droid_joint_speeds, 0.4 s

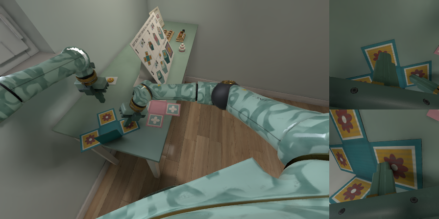R joints 68 15 -84 78 -111 62 -152, 476 63 815, -7 58 -81, 11 -80 -59, 0. L joints 87 18 -89 59 114 -100 52, 598 141 887, -2 0 -100, -35 -94 1, 0. Torso joints 314. Base. Head -18 54. Camera 144 -23 1340, 55 -18 -81, -31 -95 0

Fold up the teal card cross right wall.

[0.00, 0.00, 0.00, 0.00, 0.00, 0.00, 0.00, 1.00, -0.26, -0.30, 0.06, -0.68, -0.27, 0.32, -0.49, 1.00, 0.000, 0.000, 0.000, 0.000, 0.00, 0.00]
